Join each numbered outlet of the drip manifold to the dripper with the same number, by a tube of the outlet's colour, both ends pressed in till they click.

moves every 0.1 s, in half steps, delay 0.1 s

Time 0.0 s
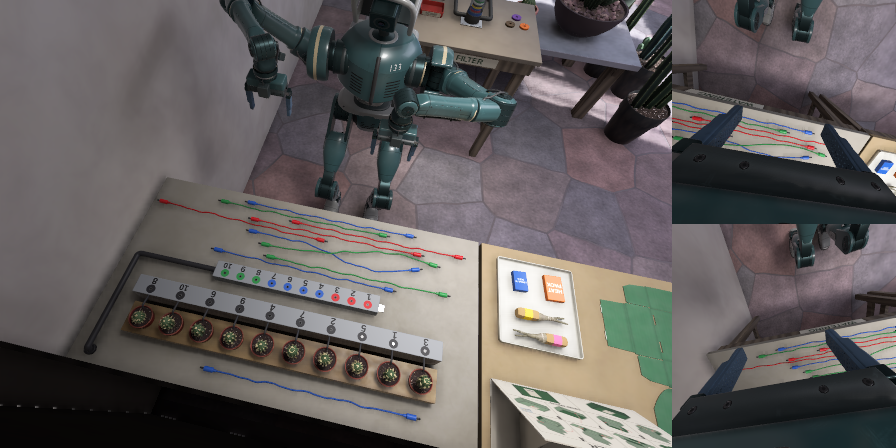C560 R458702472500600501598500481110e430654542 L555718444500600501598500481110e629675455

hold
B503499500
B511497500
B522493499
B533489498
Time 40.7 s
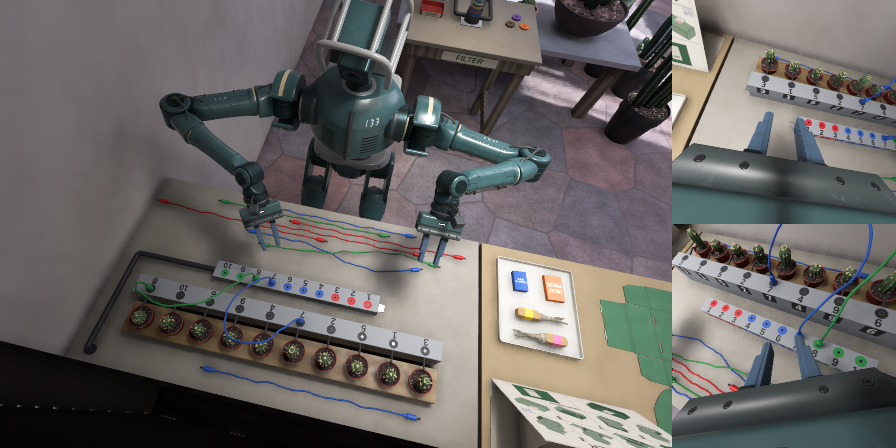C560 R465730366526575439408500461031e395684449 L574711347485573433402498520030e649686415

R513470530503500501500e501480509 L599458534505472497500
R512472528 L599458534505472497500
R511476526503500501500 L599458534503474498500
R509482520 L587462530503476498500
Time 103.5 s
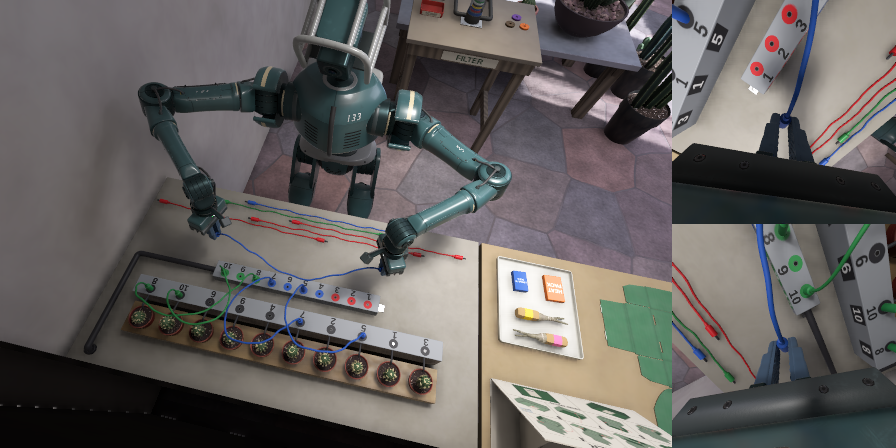C560 R418741378506599486454490412014e381678453 L544743354490599494480504598013e614683395

R466458450482510466500 L429474505495496538500
R465456449482510466500 L428474508495496538500
R467458448482508466500 L428476508495498538500
R467458448482508466500 L428476508495498538500
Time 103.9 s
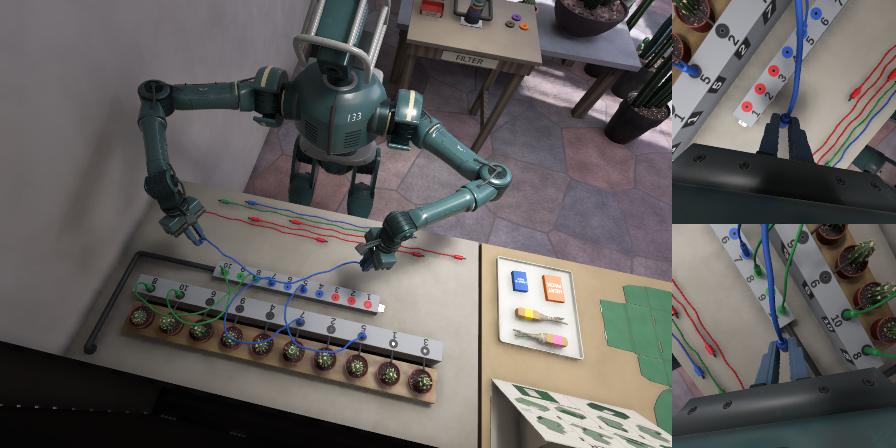C560 R412733368526593475446492416014e380679455 L530738354467594490477502597013e615685395

R471458447483512468500 L426476509494494536500
R479462449483516468500 L422480509493490535500
R497468448485522474500 L416492508492484530500
R520480451489528481500 L412506508493476523500e460504472
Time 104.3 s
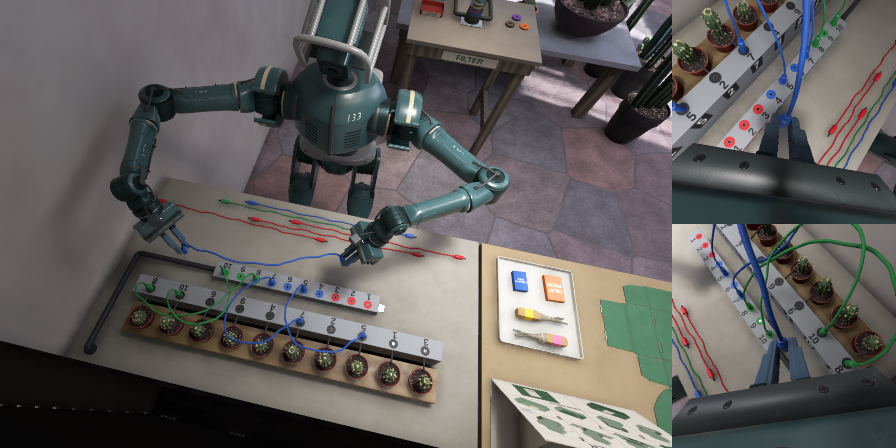C560 R406724357545580461438497422014e381681454 L514733356444581483473501596013e614688395

R540494453491534489500 L412520508495468515500
R549506457493538492500e505484492 L414532507496464509500
R549524453495538496500e509484481 L417548505500464507500
R537550445496532498500e514496461 L426566500499466505500
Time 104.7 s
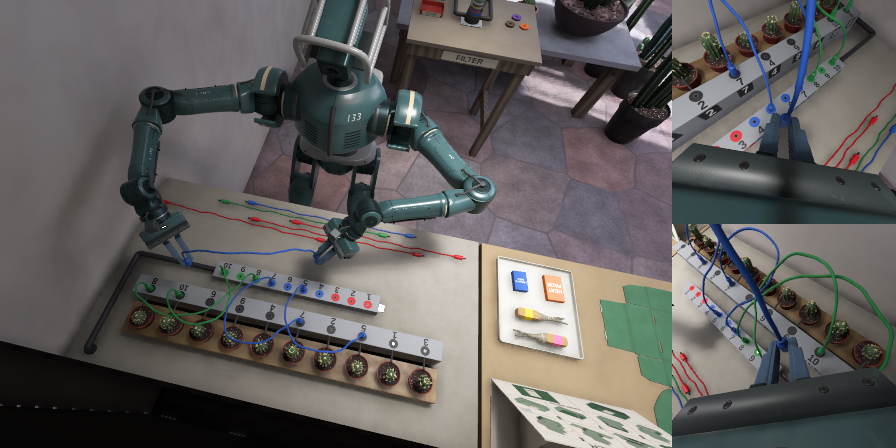C560 R413723347541573445421499439014e381681452 L495737358440573468453501588013e602690387

R524574439498526497500e521506448 L432578487499470505500
R510586438498522497500 L438578469498476504500
R504580449497516499500 L451560452499484503500
R500562465497510499500 L464530440500490500500
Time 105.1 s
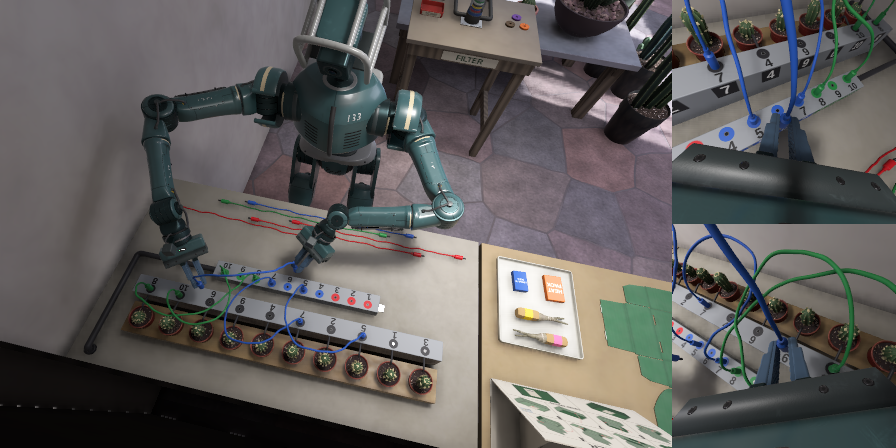C560 R419737335531571437410500457014e386681441 L480752355446571455436500577013e584702381

R499540482500506500500 L480508447500494500500
L493500472
R499502498
hold
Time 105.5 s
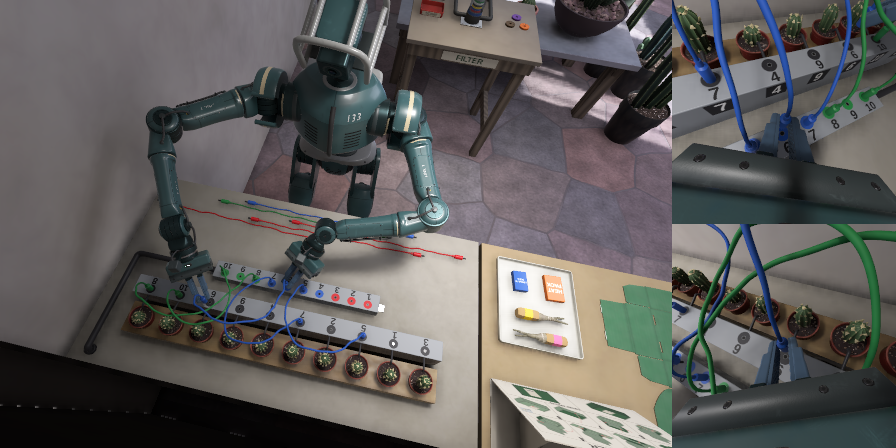C560 R419746330528570435408500461014e388685436 L474756345448571452432499573013e577705380

R500500500
hold
hold
L502500499
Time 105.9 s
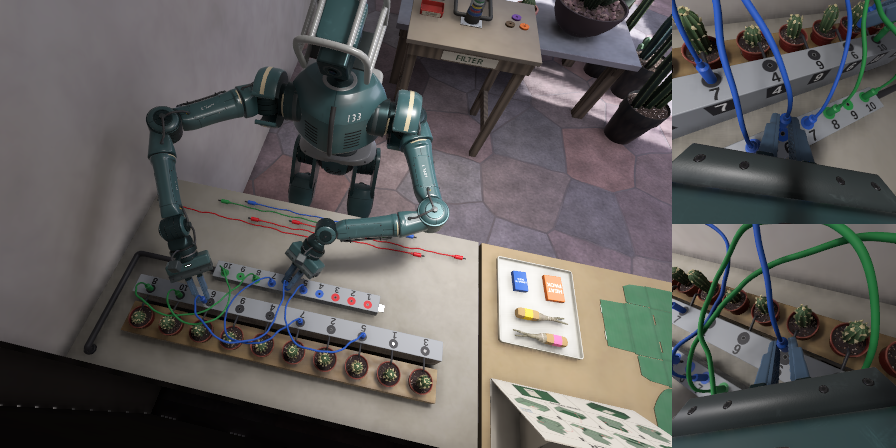C560 R419746330528570435408500461014e388685436 L475756345448571452432499573013e577705380

hold
hold
hold
hold
